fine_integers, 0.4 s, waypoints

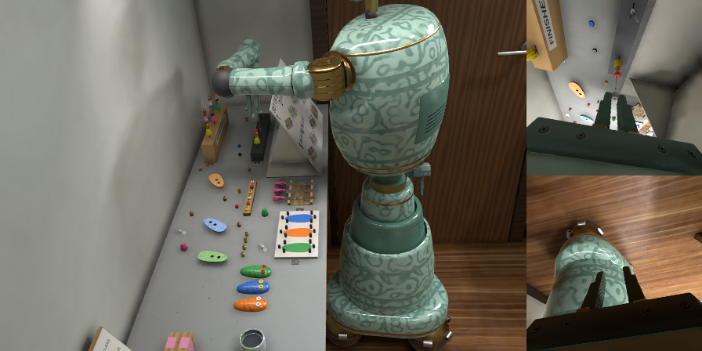R 52 -325 470, -23 30 -93, -80 -60 1, 30. L 448 165 973, -21 31 -93, -82 -58 0, 11. Base. Camera -776 1351 1866, 59 -58 -56, -75 -66 -11
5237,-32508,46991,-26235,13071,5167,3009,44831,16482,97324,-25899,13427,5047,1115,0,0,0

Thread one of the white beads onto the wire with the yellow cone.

5243,-32513,46981,-26232,13070,5171,3009,44788,16507,96591,-25897,13422,5075,0,22,-13,2
